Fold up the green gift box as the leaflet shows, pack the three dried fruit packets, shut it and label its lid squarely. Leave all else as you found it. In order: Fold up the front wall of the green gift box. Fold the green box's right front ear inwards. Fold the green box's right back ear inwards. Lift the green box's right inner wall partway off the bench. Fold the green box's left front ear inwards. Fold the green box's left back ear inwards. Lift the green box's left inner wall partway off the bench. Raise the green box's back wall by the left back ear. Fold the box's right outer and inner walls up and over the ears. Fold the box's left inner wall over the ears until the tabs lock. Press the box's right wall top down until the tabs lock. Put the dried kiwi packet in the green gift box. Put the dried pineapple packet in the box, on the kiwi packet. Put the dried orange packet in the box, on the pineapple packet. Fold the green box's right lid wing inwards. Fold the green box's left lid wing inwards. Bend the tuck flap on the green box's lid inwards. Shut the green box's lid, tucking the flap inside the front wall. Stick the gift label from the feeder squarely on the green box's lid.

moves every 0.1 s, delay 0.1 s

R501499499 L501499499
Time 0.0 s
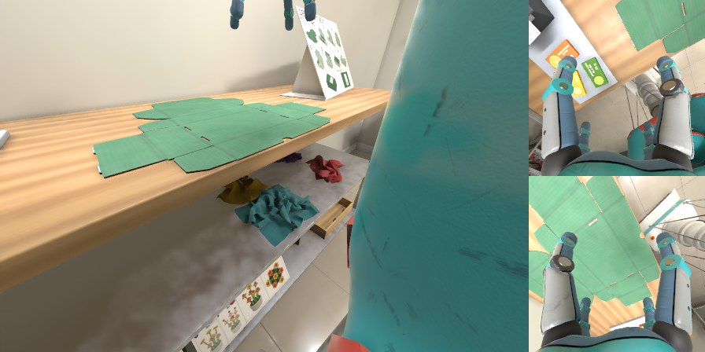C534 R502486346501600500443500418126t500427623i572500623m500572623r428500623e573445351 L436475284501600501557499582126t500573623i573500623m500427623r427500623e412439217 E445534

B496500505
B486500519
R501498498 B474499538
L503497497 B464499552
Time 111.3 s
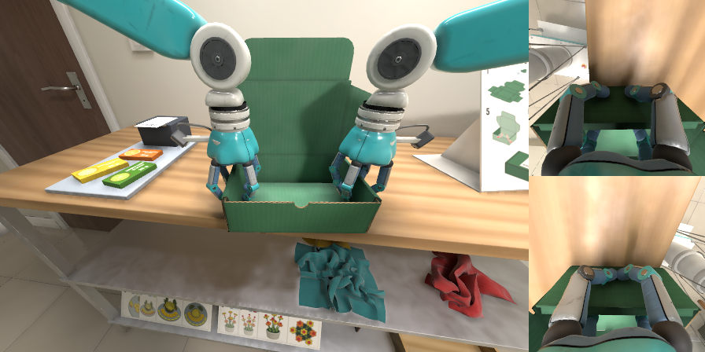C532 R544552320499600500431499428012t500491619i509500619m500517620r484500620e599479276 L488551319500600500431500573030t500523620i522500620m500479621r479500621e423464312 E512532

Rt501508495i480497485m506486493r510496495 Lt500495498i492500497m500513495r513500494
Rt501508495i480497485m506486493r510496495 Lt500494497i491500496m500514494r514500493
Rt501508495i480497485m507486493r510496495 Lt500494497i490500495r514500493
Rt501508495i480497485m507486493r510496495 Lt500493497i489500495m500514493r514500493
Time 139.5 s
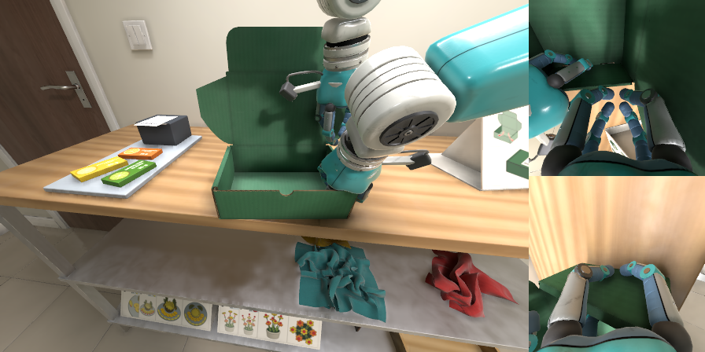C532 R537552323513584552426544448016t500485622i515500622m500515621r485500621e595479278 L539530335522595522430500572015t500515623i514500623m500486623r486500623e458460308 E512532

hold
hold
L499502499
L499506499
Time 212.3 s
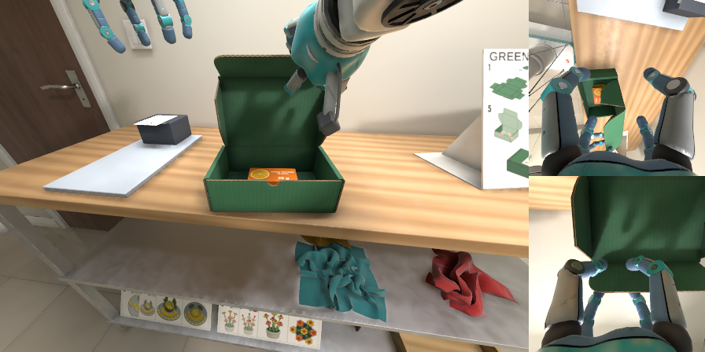C532 R519498334501540592430435529043t500474623i526500623m500530623r470500623e590468280 L458489339514597518429497571095t500554623i554500624m500446623r446500623e387455298 E512532

R499480490484500500500
R501481481492499500500m500498500r502500500
R507486478495498498500
R515493478493496495500
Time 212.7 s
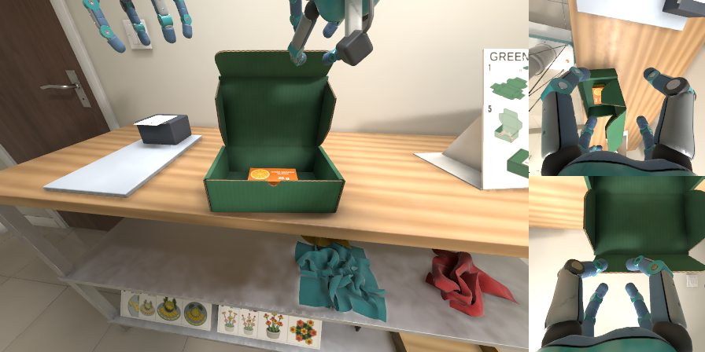C532 R520491327500555584428442538040t500474623i526500623m500527623r473500623e593461279 L458489339514597518429497571095t500554623i554500624m500446623r446500623e387455298 E512532

R528503480489492491500
R538511482486488488500e539491480
R545516482484485487500e546492473
R546517482483483487500
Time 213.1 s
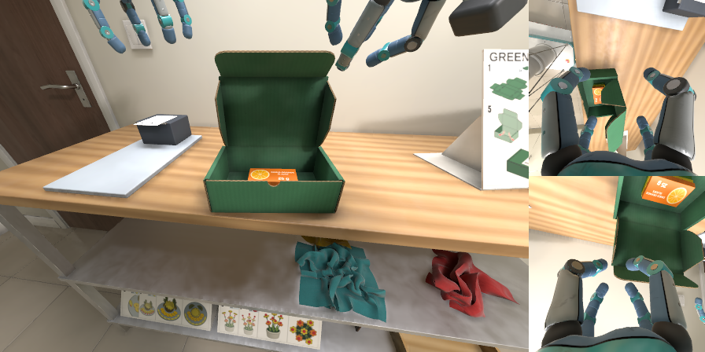C532 R533495320498568573416459536040t500474623i526500623m500527623r473500623e603459274 L458489339514597518429498571095t500554623i554500624m500446623r446500623e387455298 E512532

R546517482484482488500
R546517482484482490500
R546517482484481491500
R541514484486482492500
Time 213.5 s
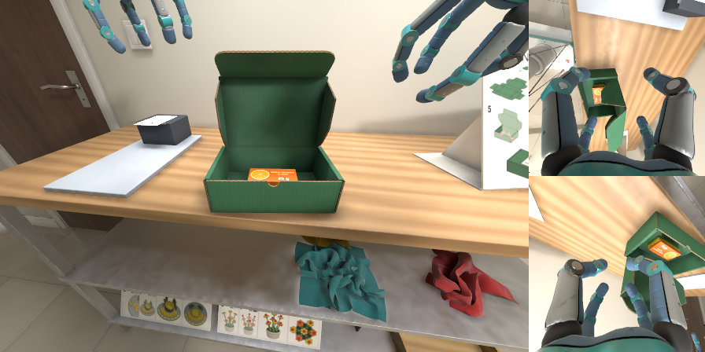C532 R556505311493587550403483515040t500474623i526500623m500527623r473500623e626457255 L458489339514597518429498571095t500554623i554500624m500446623r446500623e387455298 E512532

R524508490492489496500
hold
hold
R500498500500500499500
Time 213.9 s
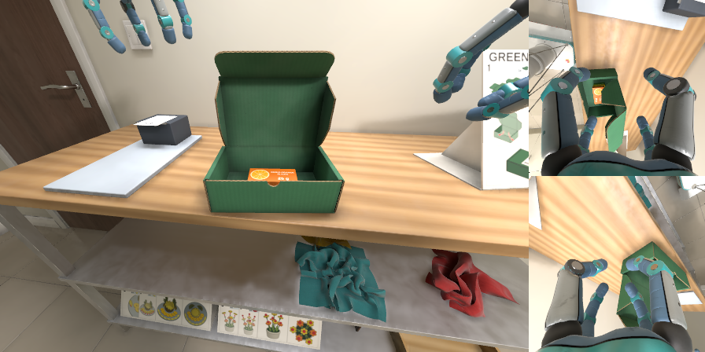C532 R562507308491590542401487507040t500474623i526500623m500527623r473500623e630457250 L458489339514597518429497571095t500554623i554500624m500446623r446500623e387455298 E512532

hold
hold
R499499499 B501500502
B507500511
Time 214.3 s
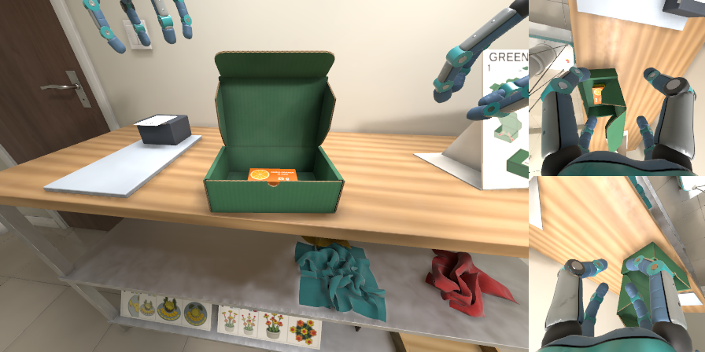C532 R562507308492590542401488507040t500474623i526500623m500527623r473500623e630457250 L458489339514597518429497571095t500554623i554500624m500446623r446500623e387455298 E512532

B515500526
L498500502499500500500 B519501532
B516501524
L501499499 B508502506
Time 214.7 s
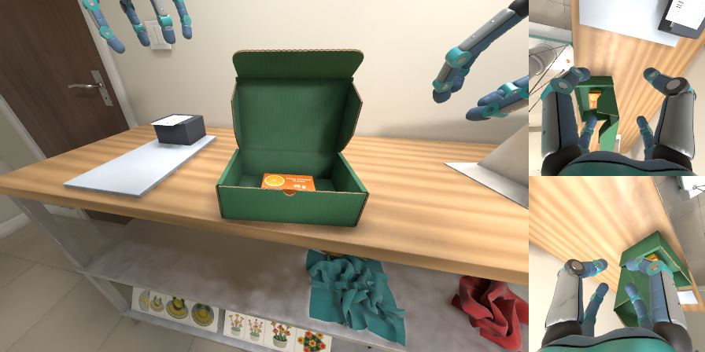C532 R562507308492590542401488507040t500474623i526500623m500527623r473500623e630457250 L457489339514598517429498571095t500554623i554500624m500446623r446500623e387455297 E512532

L502497495
hold
hold
hold
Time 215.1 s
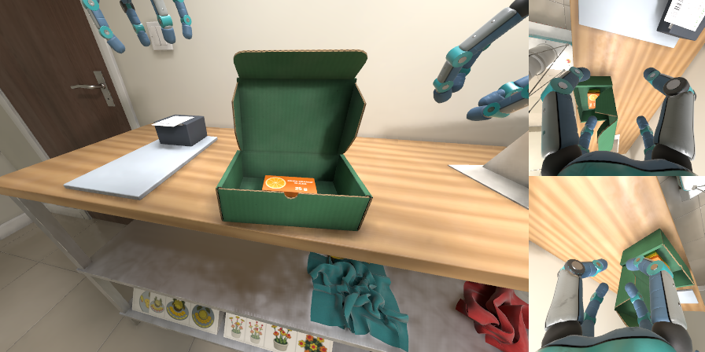C532 R562507308492590542401488507040t500474623i526500623m500527623r473500623e630457250 L458489339514598517429498571095t500554623i554500624m500446623r446500623e387455299 E512532

hold
hold
hold
hold
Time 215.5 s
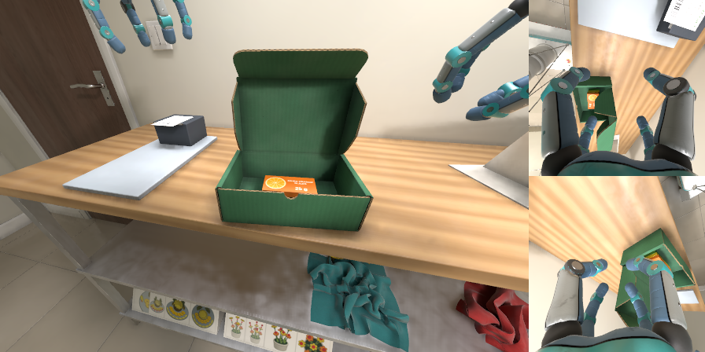C532 R562507308492590542401488507040t500474623i526500623m500527623r473500623e630457250 L458489339514598517429498571095t500554623i554500624m500446623r446500623e387455298 E512532

hold
R502511517497487503500t500495500i505500500m500505500r495500500 L523498502499501502500 B500500500
R505523535495473506500 L545496506497502503500
R509530544496469509500 L556496509497502504500
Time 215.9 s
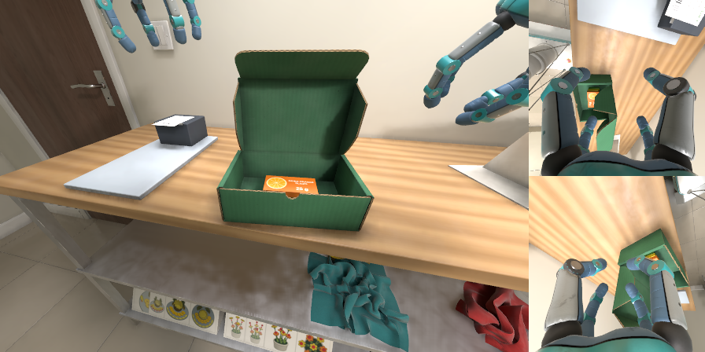C532 R563512316480591535402484488046t500470623i529500623m500530623r470500623e630462252 L467488340512598514431498572095t500554623i554500624m500446623r446500623e397455304 E512532

R507529544499469510500 L555497509497502504500
R504526540502470510500i501500500 L551496506497502504500
R503525539503472510500 L550496505497502504500
R497525538504477509500 L552496507498502504500
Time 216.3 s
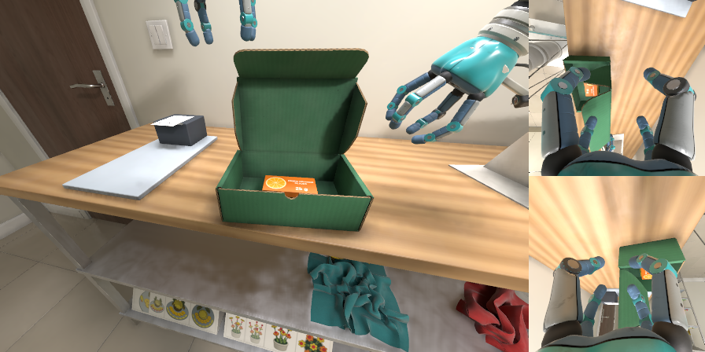C532 R564525334453586519421469448049t500469623i531500623m500531623r468500623e623476259 L490487343506599509433497574095t500554623i554500624m500446623r446500623e423454311 E512532

R487523536504483507500 L552497508498502503500e561491499
R475518532503490504500 L551497506497502503500
R466514528502496502500 L550498503498502503500
R461514525 L544505495499502502500
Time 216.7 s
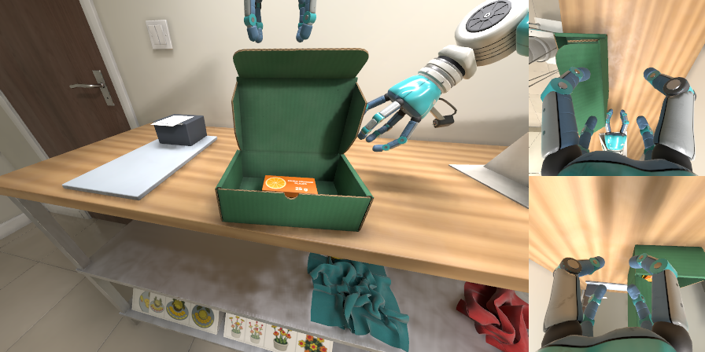C532 R554534348443581513434464434049t500469623i531500623m500531623r468500623e606485272 L513487346501600504436497577095t500554623i554500624m500446623r446500623e452451308 E512532

R459514522 L535513487
R456515514e459503516 L524514485
R454514505 L515511486
R461513501 L507510482
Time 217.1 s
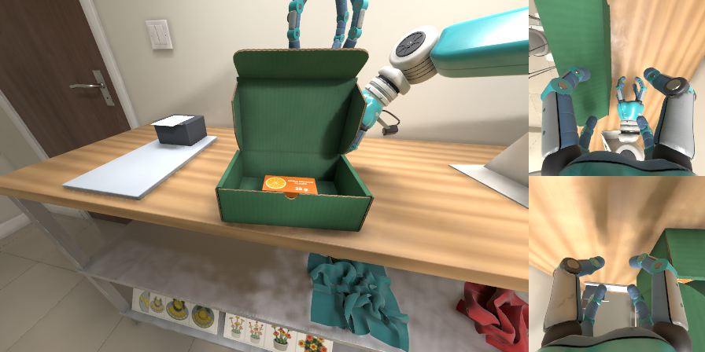C532 R535542354443581513434465434049t500469623i531500623m500531623r468500623e588488279 L525493340500600504436497577095t500554623i554500624m500446623r446500623e462453305 E512532

R469510500 L501511477
R479506497 L497511475
R488502493 L497513473e486506507
R494500490 L498514474e486505505
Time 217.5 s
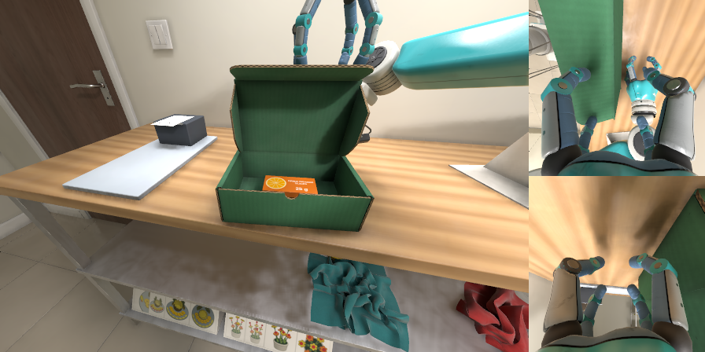C532 R525546353444582514434465434049t500469623i531500623m500531623r468500623e582490280 L525499330500600504436497577095t500554623i554500623m500446623r446500623e456457308 E512532

R496498488 L498516475499500500500i501500499
R498499491 L498518477
R499498496 L498519478
L498521480i501500500
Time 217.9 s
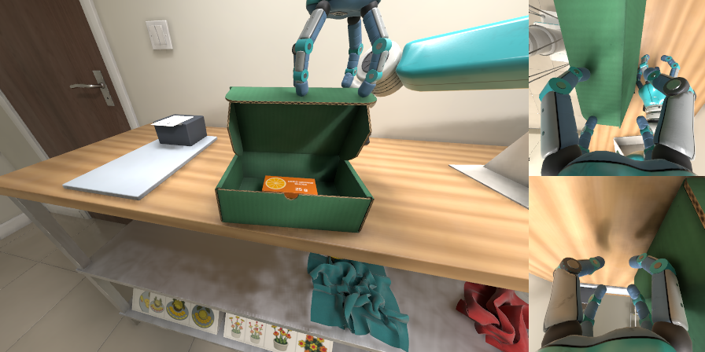C532 R524545350444581514434465434049t500469623i531500623m500531623r468500623e586490279 L524506320500600503436498577095t500554623i555500623m500446623r446500623e452461310 E512532

L498523482
L498524484
L499523486
Ri501500499 L499514490m500500501
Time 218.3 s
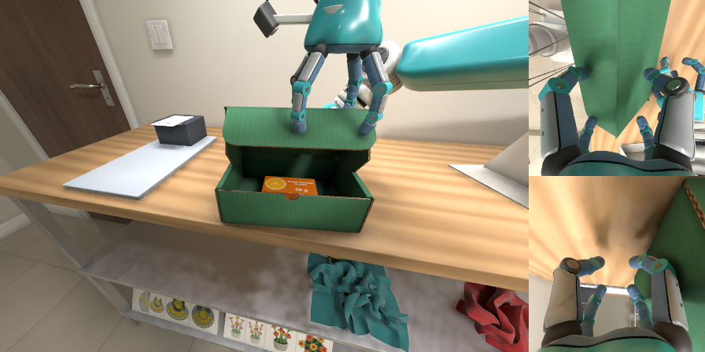C532 R524545350444581514434465434049t500469623i531500623m500531623r468500623e586490279 L523517313500600503436498577096t500554623i555500623m500445623r446500623e450467311 E512532

L500505496
hold
Ri502500500
Lt500497500i496500500m500503500r503500500
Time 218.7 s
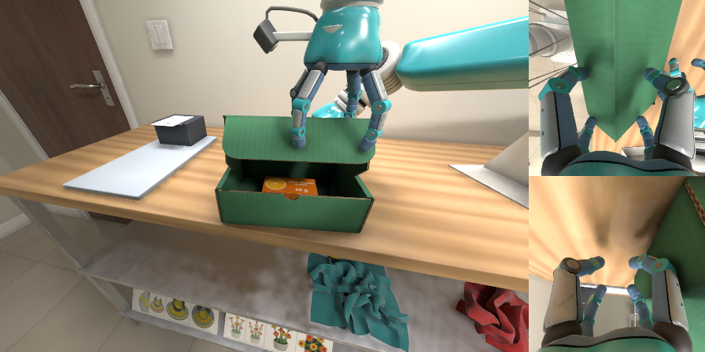C532 R524545350444581513434465434049t500469623i531500622m500531623r468500623e586490279 L523518312500600503436498577097t500554623i555500623m500444623r446500623e450468311 E512532

Ri503500500 L500501499501500500500t500489500i487500500m500512500r511500500
Ri503500501 L500504500502500500500t500489500r512500500
L500504500504500500500t500492500i487500501m500512500r512500500
L500503499507500499500t500506500i498500500m500502500r501500500
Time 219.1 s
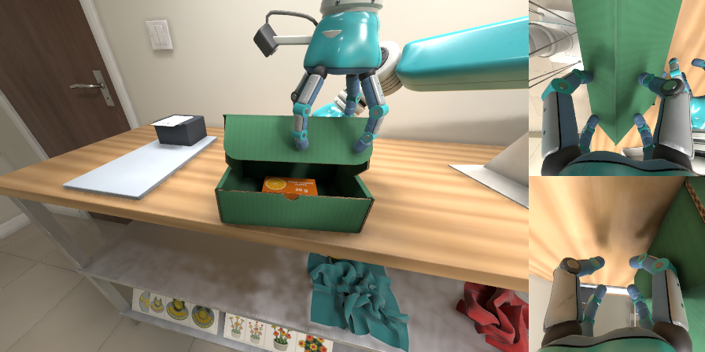C532 R524545350444581514434465434049t500469623i532500623m500531623r468500623e586490279 L523520313501600506436496577080t500545623i548500623m500451623r454500623e450468311 E512532

L499503499509500499500t500502500i492500500m500507500r508500499
L499503500509500499500m500507500
L499502500508500499500i492500500
L500502500508500500500
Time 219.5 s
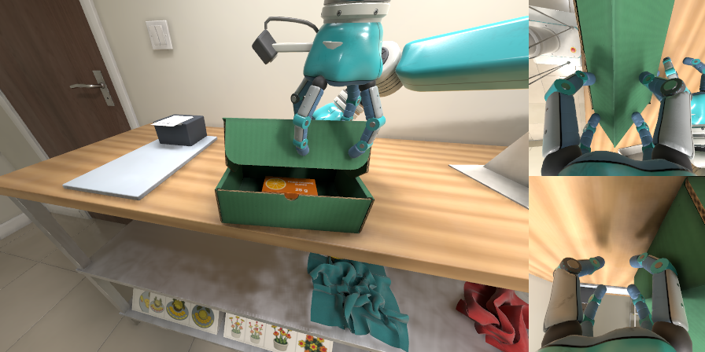C532 R524545350443581514434465433049t500469623i532500623m500531623r468500623e585490279 L523521313502598518436488576079t500547623i545500623m500454623r459500623e449467311 E512532

L500502500508500500500
L500502500506500500500
Ri501500500
hold
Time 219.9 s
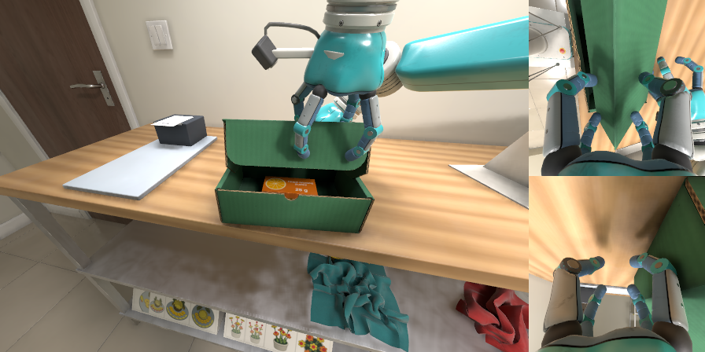C532 R524545350444581514434465433050t500469623i532500623m500531623r468500623e586490279 L523522313502597525436482575077t500547623i543500623m500456623r461500622e450467311 E512532

R500499499500500500500 L500499499500500500500
hold
hold
hold
Ri501500500
Ri500500499
hold
hold
Ri501500500
Ri502500501
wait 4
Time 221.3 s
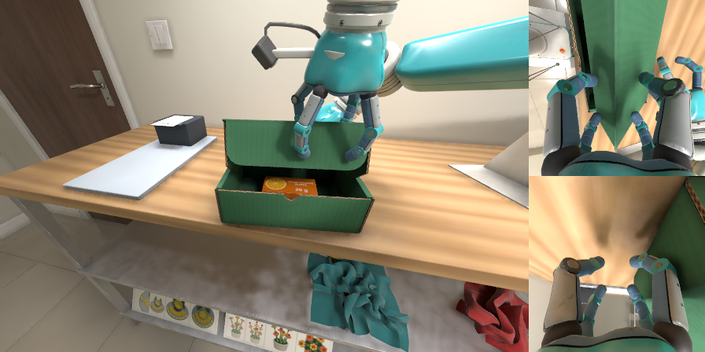C532 R524545350444581513434465433050t500469623i532500623m500531623r468500623e585490279 L523522313502597525436482575077t500547623i543500623m500456623r461500623e450467311 E512532

hold
hold
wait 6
Ri500500499
Ri499500500
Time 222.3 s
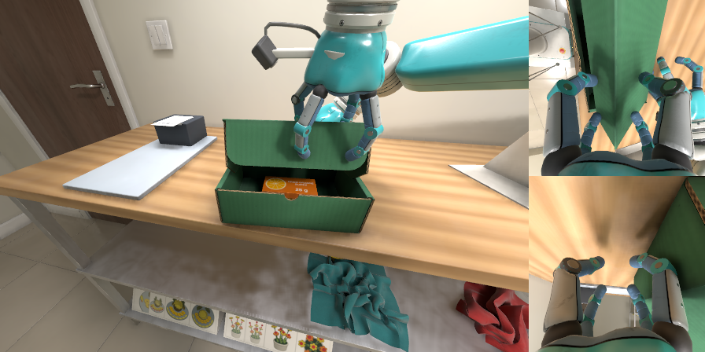C532 R524545350444581513434465433050t500469623i531500623m500531623r468500623e585490279 L523522313502597525436482575077t500547623i543500623m500456623r461500623e450467311 E512532

Ri501500500
Ri501500500
Ri501500500
hold
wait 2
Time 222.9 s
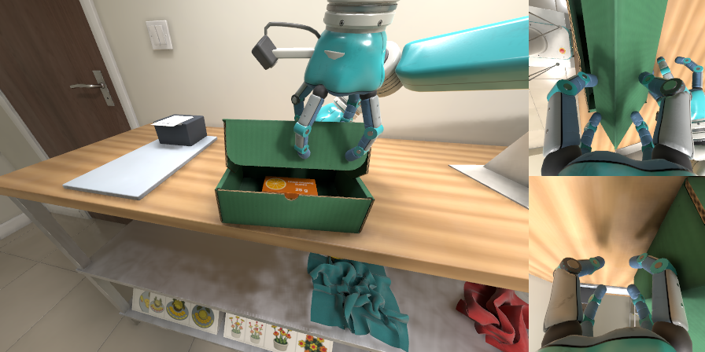C532 R524545350444581513434465433050t500469623i531500623m500531623r468500623e585490279 L523522313502597525436482575077t500547623i543500623m500456623r461500623e450467311 E512532

hold
hold
hold
hold
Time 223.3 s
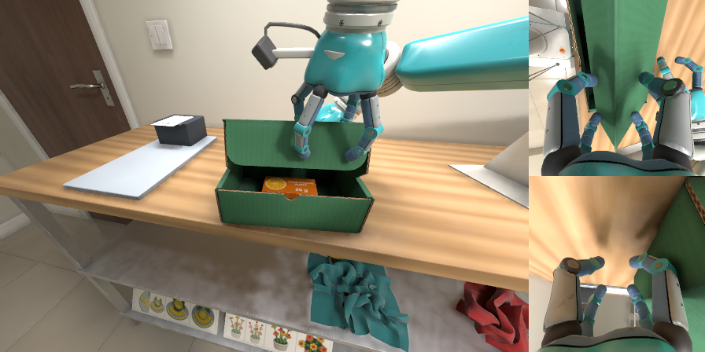C532 R524545350444581513434465433050t500469623i531500623m500531623r468500623e585490279 L523522313502597525436482575077t500547623i543500623m500456623r461500623e450467311 E512532

hold
hold
hold
hold
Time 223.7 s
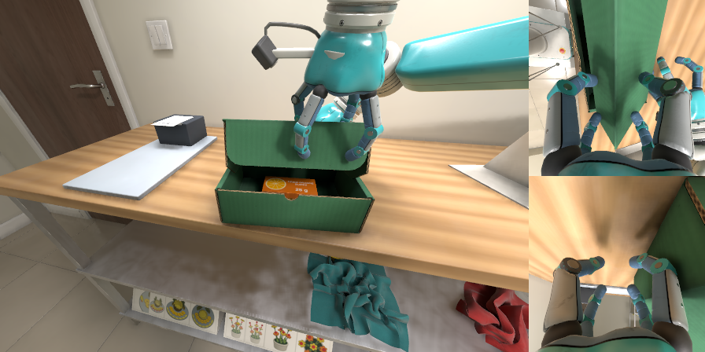C532 R524545350444581513434465433050t500469623i531500623m500531623r468500623e585490279 L523522313502597525436482575077t500547623i543500623m500456623r460500623e450467311 E512532

Ri502500501
hold
hold
hold
